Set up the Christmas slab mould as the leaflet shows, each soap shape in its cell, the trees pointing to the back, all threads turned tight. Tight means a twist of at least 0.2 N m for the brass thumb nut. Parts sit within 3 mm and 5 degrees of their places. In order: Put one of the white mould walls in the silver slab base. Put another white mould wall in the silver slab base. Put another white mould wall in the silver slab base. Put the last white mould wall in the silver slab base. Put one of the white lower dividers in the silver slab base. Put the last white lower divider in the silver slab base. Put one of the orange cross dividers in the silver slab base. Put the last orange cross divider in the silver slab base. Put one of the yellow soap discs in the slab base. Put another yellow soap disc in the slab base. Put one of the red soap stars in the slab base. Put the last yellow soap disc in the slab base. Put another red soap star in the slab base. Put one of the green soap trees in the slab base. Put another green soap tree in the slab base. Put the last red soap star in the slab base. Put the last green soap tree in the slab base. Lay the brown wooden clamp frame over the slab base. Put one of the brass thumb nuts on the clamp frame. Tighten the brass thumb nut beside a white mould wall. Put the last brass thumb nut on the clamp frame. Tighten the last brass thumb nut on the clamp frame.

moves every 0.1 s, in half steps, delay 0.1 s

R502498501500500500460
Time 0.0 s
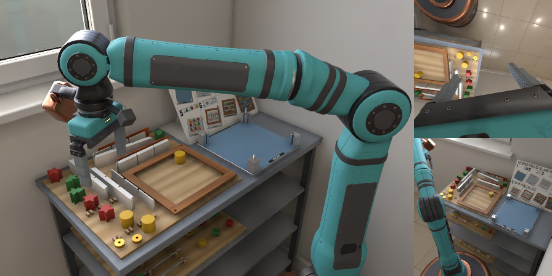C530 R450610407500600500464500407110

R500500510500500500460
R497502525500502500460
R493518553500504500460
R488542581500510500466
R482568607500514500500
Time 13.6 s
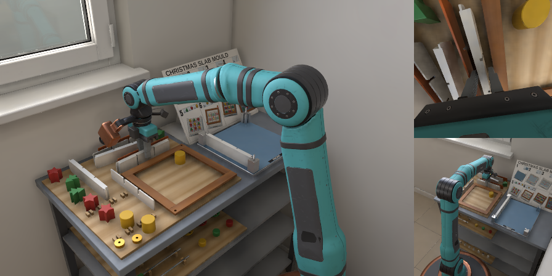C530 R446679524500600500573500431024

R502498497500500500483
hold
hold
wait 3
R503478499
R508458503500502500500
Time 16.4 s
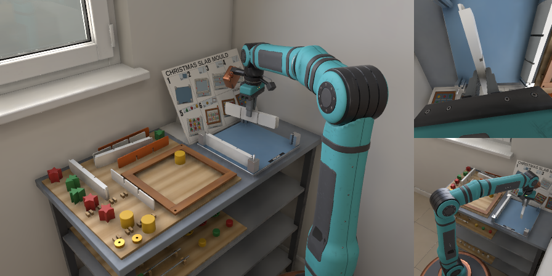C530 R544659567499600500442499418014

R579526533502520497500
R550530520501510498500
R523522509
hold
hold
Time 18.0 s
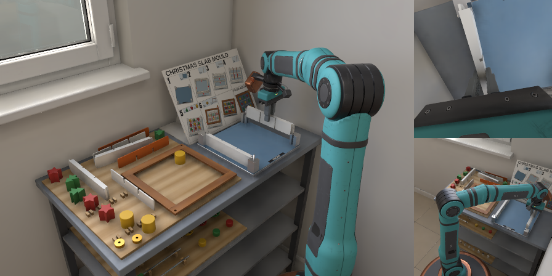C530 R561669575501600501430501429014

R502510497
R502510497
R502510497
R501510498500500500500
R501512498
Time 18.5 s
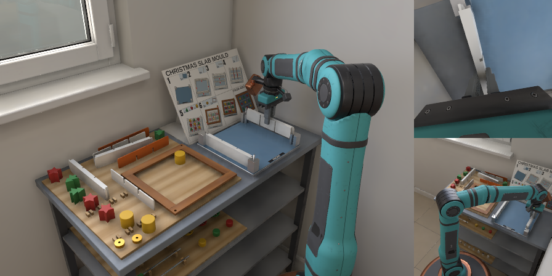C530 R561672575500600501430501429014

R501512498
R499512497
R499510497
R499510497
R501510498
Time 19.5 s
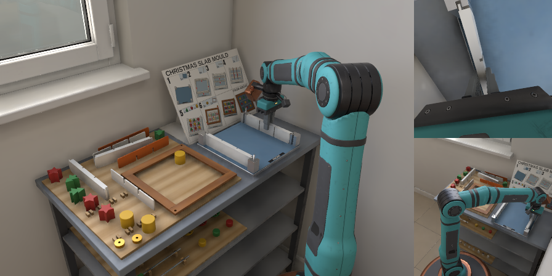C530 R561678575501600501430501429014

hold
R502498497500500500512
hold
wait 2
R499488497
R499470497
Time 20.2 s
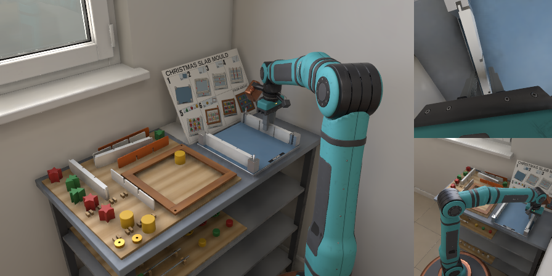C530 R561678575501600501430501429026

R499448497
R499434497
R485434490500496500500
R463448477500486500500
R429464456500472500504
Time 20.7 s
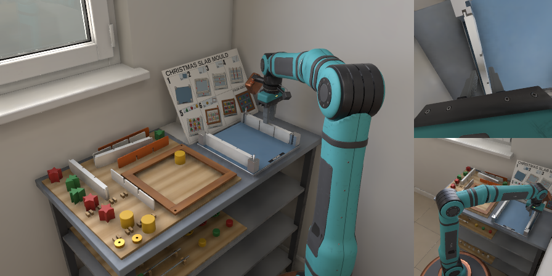C530 R560669574501600501430501429026

R396478436500458500500
R374486423500444500500
R364488416500434500500
R360492414499424502500
R359496412499416502500
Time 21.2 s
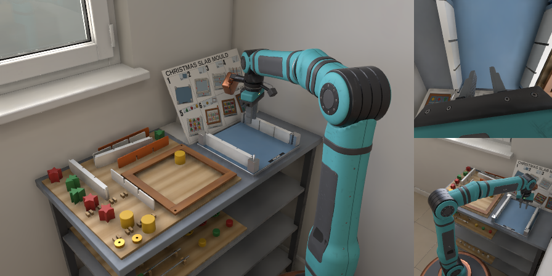C530 R539664562501600501455502411030

R358496414499410502500
R358496414499406502500
R358496414497402501500
R358498414497398501500
R358498414497396501500
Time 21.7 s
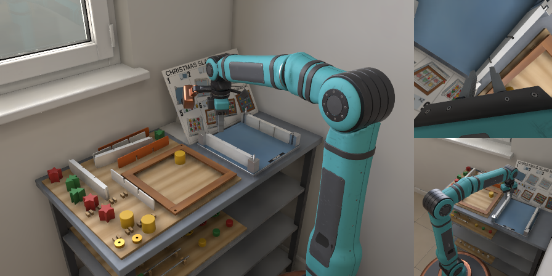C530 R509663544501600501519501402030

R358498414498394503500
R358496414498394503500
R356496413499394502500
R356496413497394501500
R356498413497396501500
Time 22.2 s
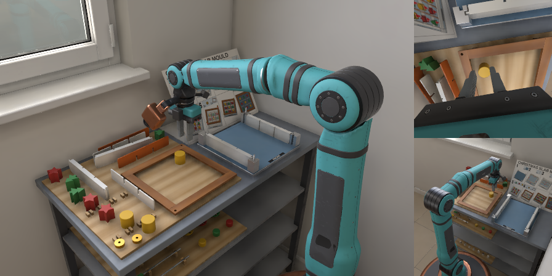C530 R479663526500600501583500444030

R358498414497398501500
R358498414499402502500
R358498414499406502500
R356496413499410502500
R356498413497416501500
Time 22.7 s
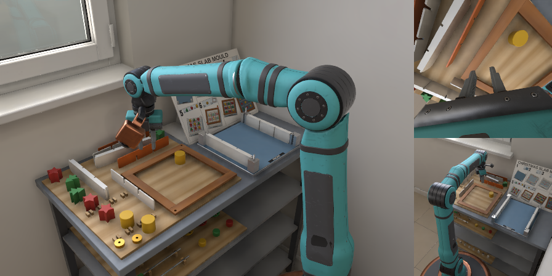C530 R448663509500600501599500515030

R358500414497424501500
R366504420499434502500
R379508426499446502500
R403512440499460502500
R431516460499474502500
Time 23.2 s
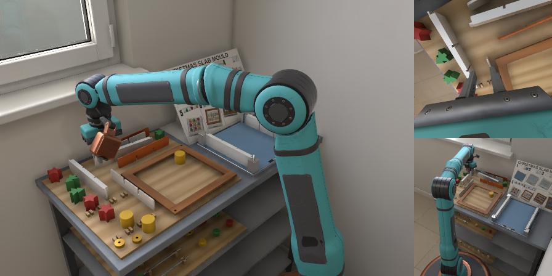C530 R419663491500600500577500564030

R460514477499486502500
R482508488
hold
hold
hold
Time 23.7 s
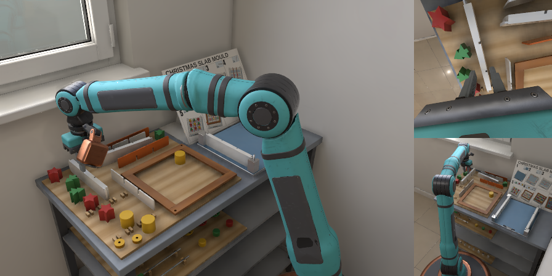C530 R409666485500600500569500573030

R501516503
R502536504
R501556503
R502562501
R502552501
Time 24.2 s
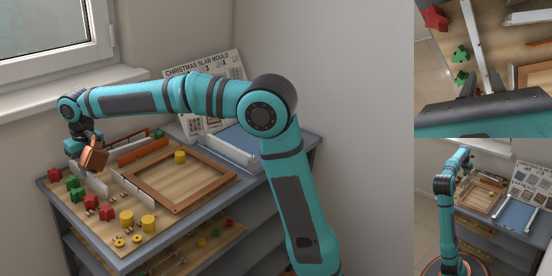C530 R409673486500600499569500573030

R503540499
R503520499
R501508498
hold
R501498498500500500477
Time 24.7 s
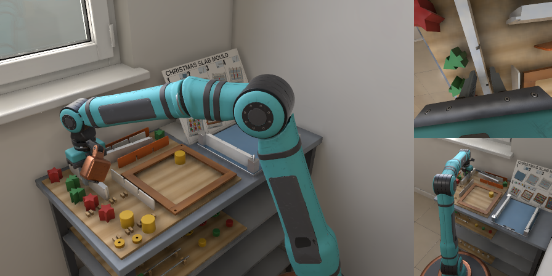C530 R409680486500600500569500573030

hold
hold
hold
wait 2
R503476502
R508456503
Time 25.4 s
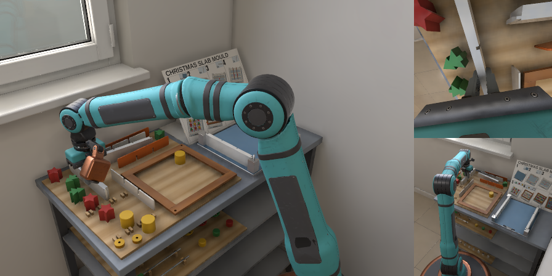C530 R409680486500600500569500573014

R525434510500506500500
R548426521502512501500
R583430538500522500500
R612440553500532500500
R633456560500540500500
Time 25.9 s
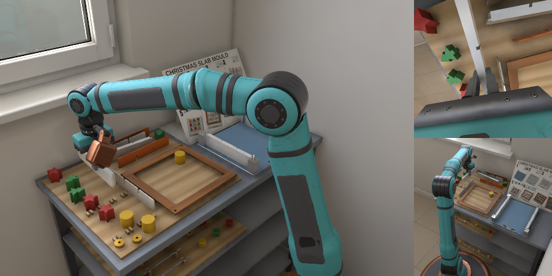C530 R418667490500600500574500567014

R643470564500546500500
R644482565501552498500
R645488571501556498500
R643490574501560498500
R640490579503560499500
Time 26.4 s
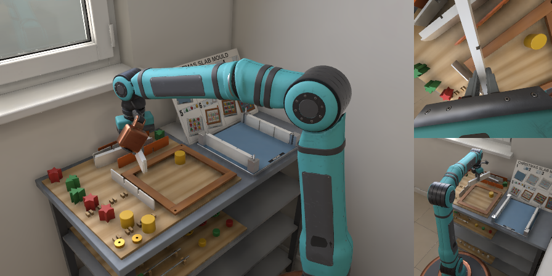C530 R448662504500600499593501536014

R636490584503562499500
R633490592501564498500
R629490598500564500500
R625490603500564500500
R618490611501562498500
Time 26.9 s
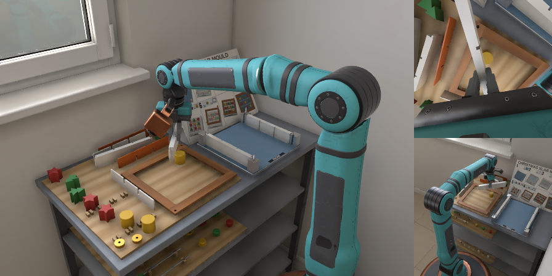C530 R476660523499600499600501490014

R612490616501562498500
R606490621501558498500
R601492625501556498500
R600496627501550498500
R595502626504546498500
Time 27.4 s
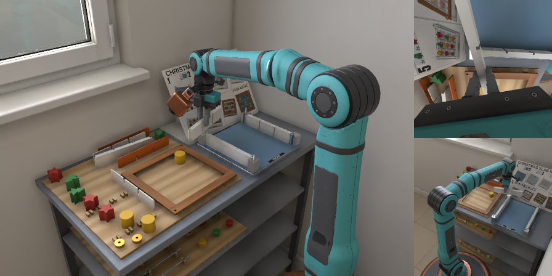C530 R499659548499600499586501449014

R587512613504538498500
R574520597503530499500
R553526568501518498500
R532528542
R515520517
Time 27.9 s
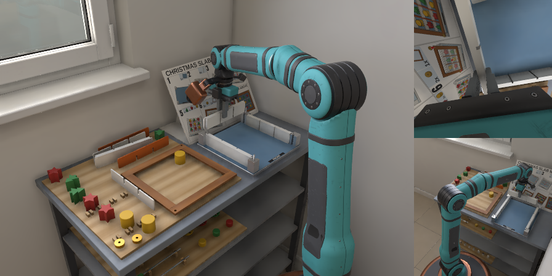C530 R515663569499600499571501430014

R505510506
hold
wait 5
R501496496
hold
hold
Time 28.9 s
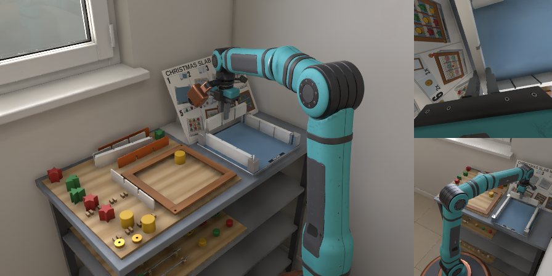C530 R516665571499600500571500430014

R501498498500502500500
R501502496
R501508496
R501510496
R501510498502500501500
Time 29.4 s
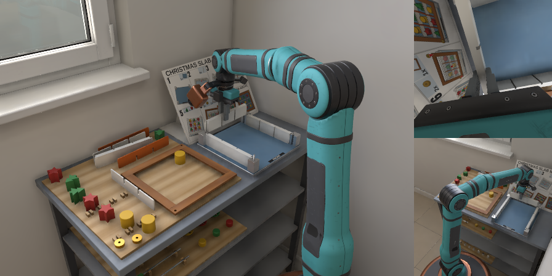C530 R516666571500600500571500429014

R501510498
R501510498
R502510497
R501512498
R501514496
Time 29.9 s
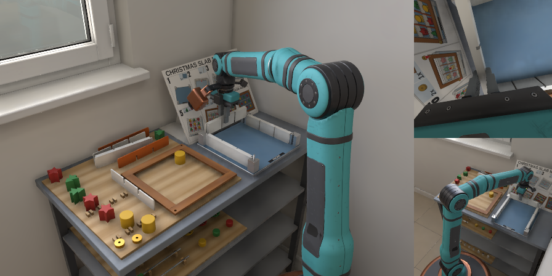C530 R516669571499600500571501429014

R501514496
R501514496
R499494497
hold
hold
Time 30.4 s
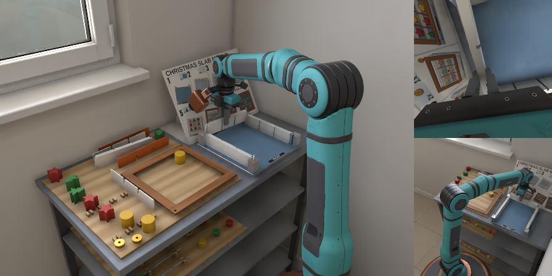C530 R516671571499600500571501429015

hold
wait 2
R499484494
R499474494
R499466494
R499466494
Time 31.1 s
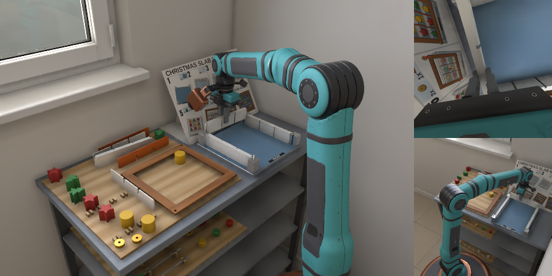C530 R516668571499600501571501429014

hold
R501486498
hold
hold
hold
R501498498
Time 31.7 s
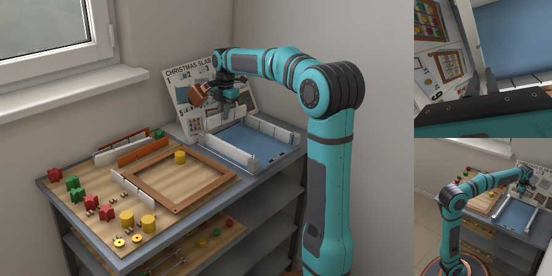C530 R516665571499600500571501429014

R501502498
R501506498501500498500
R501508498
R501510498
R501510498
R501510498
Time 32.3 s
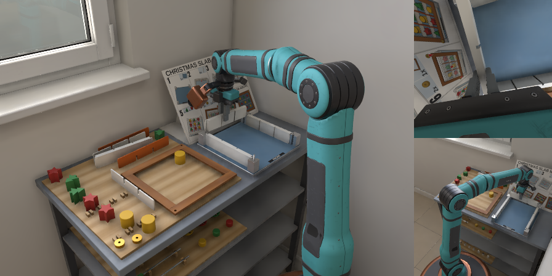C530 R516667571500600500571500429014

R501510498
R502510497
R502512497
R501516496
R501516496
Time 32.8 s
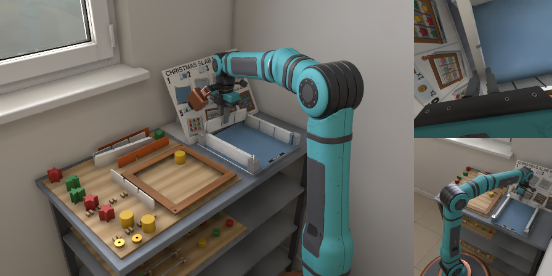C530 R516669571499600500571501429015

R501516496
R501496498501500498500
R499492497
hold
hold
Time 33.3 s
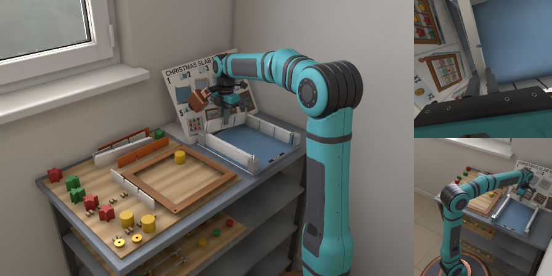C530 R516670571499600500571500429015

hold
hold
R502480497
R502462497
R502450497
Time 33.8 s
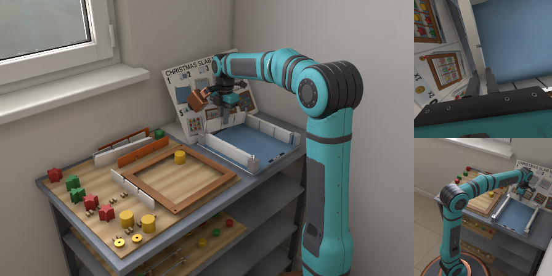C530 R516670571499600500571500429015

R499452497
R501466498
hold
hold
hold
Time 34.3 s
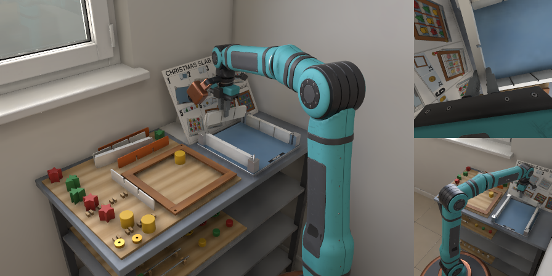C530 R516662571499600500571501429015

R501484498502500497500
R501474498503500495500
R500484500510500490500
R502506501515500486500
R502528501516498484500
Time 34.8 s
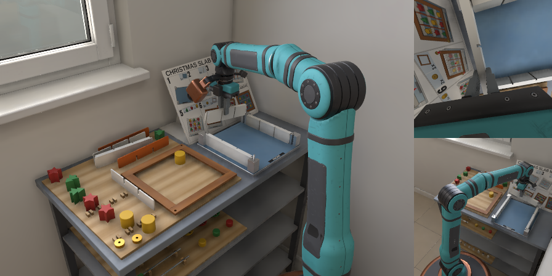C530 R516659571502600502571500429014

R500532500515498486500
R499522497
hold
hold
hold
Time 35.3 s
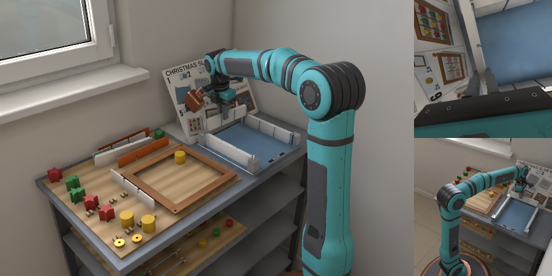C530 R516665571511599511571500430014

hold
R504500498
R504506498
R504510498500502500500
R502510497
R501510498
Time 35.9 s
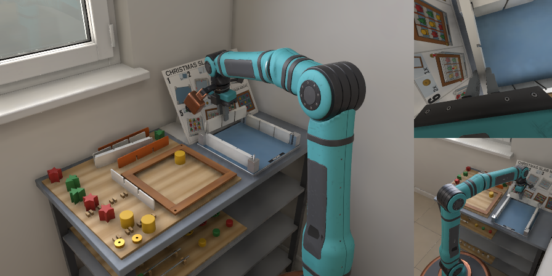C530 R516667571511599510571500430014

R501510498
R501512498
R501510498
R501510498
R502510497
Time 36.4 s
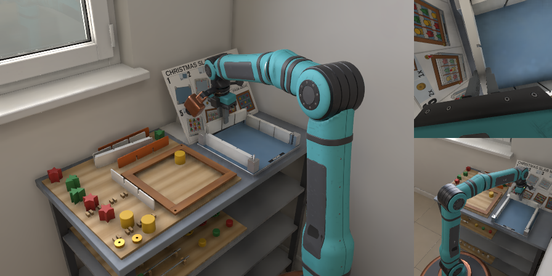C530 R516670571511599510571500429014

R501512496
R501512496
R499510497
R499512497
R501512498
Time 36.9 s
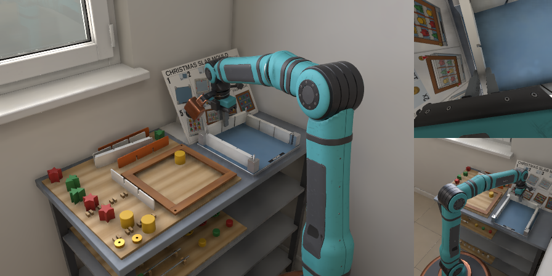C530 R516673571511599510571500429014

R501512498
R501512498
R501510496
R501510496
R501510496
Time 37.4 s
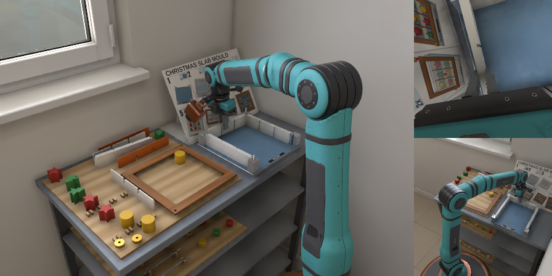C530 R516676571511599510571500429014

R499512497
R501512498
R501508498
hold
R501496498500500500500
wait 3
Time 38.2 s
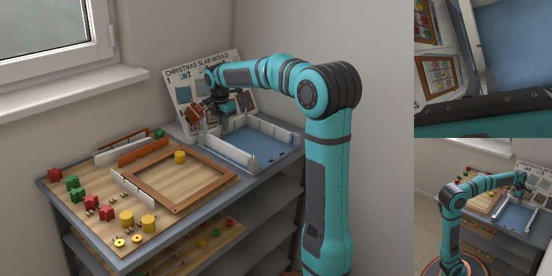C530 R516677571511599511571500429014

hold
hold
R501498498499500502512
hold
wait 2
R501488498
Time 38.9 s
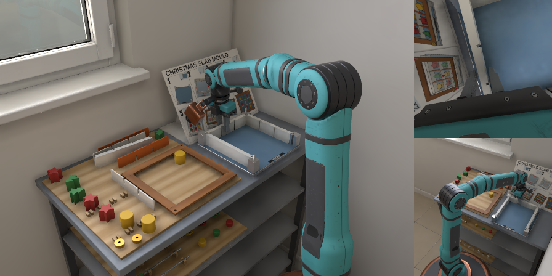C530 R516677571511599510571500429026

R501470498
R501450498
R502434497
R494434488
R478444472
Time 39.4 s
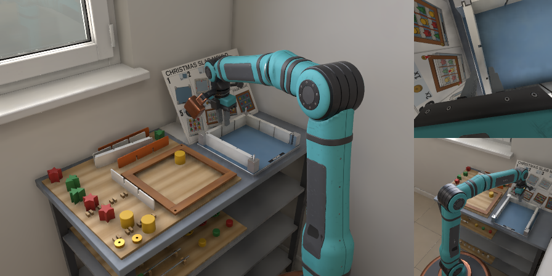C530 R516669571510599511571500429026

R453460448501500503510
R427472418501502506500
R408482398502504508500
R393488387502504508500
R383494388502504511500
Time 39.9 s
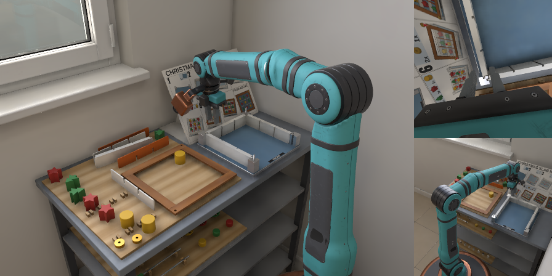C530 R503662557508599511570503428036

R375496397501506513500
R364498409500506514500
R355498422500506514500
R347498436500506514500
R343496450501506516500
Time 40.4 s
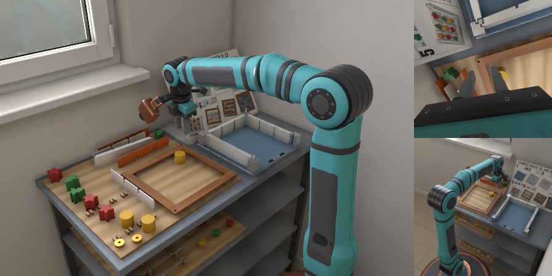C530 R475662538500599512566509426036

R340498460501504513500
R340498468501504513500
R346502474501504513500
R359506478
R386512482502502508500
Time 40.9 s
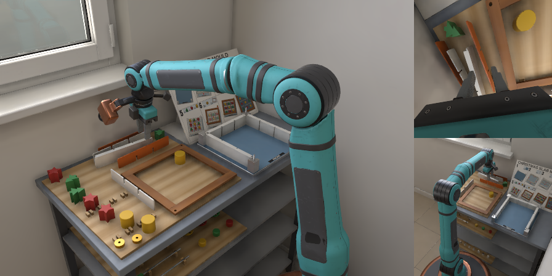C530 R442662530492599513562515423036

R419516488
R451516493
R477510499
hold
R498498499499500502500
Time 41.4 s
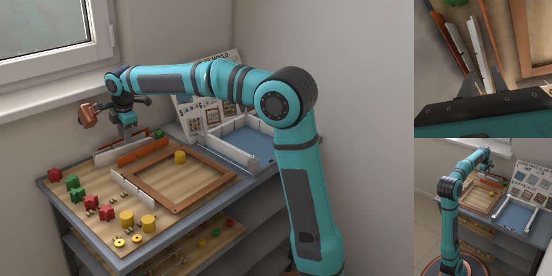C530 R428665528490599514562517423036

hold
hold
hold
R499518502502500501500
R497538505
R495558507
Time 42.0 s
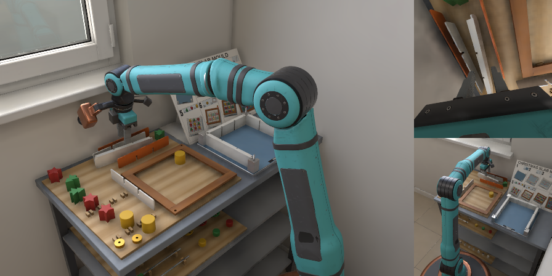C530 R428666529489599513561517423036

R494562508
R495556507
R497542505
R499524502
hold
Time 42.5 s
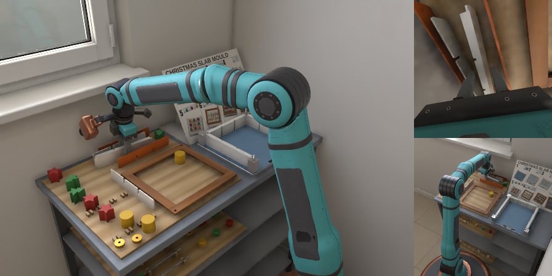C530 R426678530489598514561517423036

hold
R501496498500500500471
hold
hold
R501498498
